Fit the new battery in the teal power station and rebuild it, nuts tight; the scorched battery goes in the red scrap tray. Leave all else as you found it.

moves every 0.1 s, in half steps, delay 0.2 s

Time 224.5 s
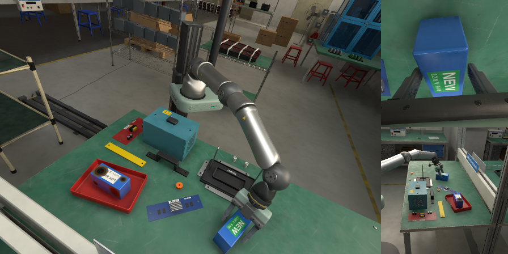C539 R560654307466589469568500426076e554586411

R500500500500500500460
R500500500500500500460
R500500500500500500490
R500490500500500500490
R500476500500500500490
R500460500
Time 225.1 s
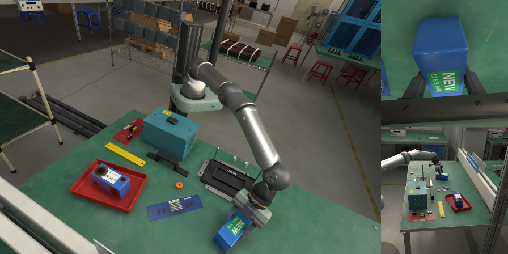C539 R560654307466589469568500426056e554586411

R500454500
R502460500
hold
hold
hold
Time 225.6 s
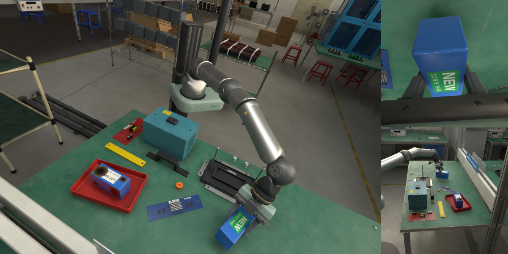C539 R560647307467589469568500426056e554582411

hold
hold
hold
R500492502
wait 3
R492490509500504500500
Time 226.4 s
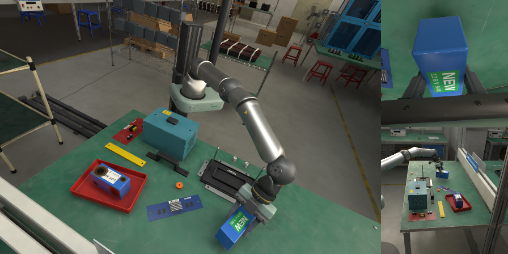C539 R560647307466589469568500426056e554582411

R483488521500512500500
R468488534500522500500
R460490545500530500500
R460498547500530502500
R467510542500526502500e506468511
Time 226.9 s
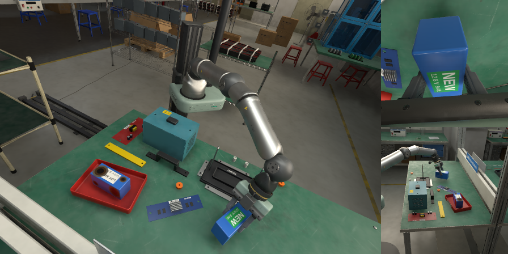C539 R555646313463589474558500418056e553572414

R480526526500516500500e508492502
R491532512500508500500
R497524505
R502512502
R502502500
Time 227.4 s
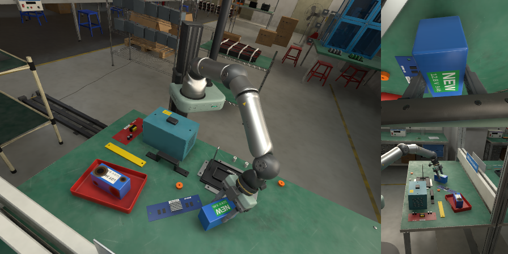C539 R548653320459589481543500410056e554569415

R500502500500500500520
hold
hold
hold
hold
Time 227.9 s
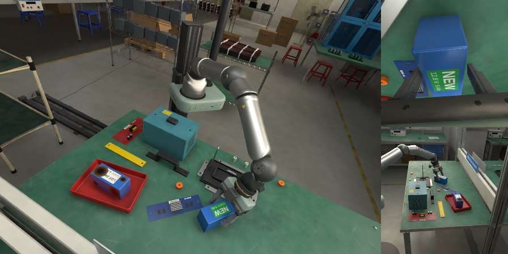C539 R548654320459589480543500410076e554570414

hold
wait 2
R500502500
hold
hold
R502500500
